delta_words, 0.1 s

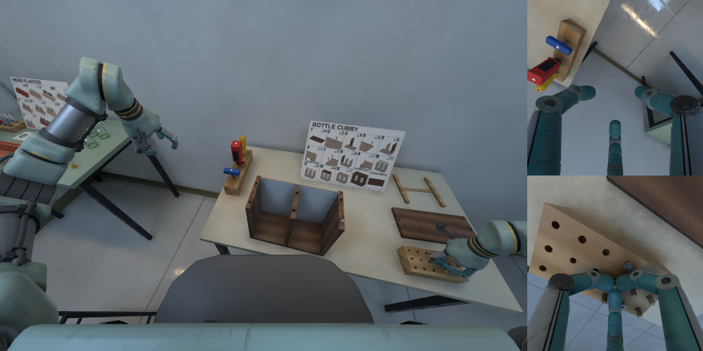R 629 677 176, 0 100 0, 99 0 -16, 4, tips 0 -10 133, 8 5 133, -8 5 134. L -342 378 467, -1 95 31, -60 24 -76, 60, tips 0 38 147, 33 -19 147, -33 -19 147. Base. Head 0 49. Camera 729, 0 75 66, 100 0 0

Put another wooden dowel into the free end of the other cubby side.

R right 0 close 4t500516487i479488478m521488478 L right 0t500500500i500500500m500500500 B500500500
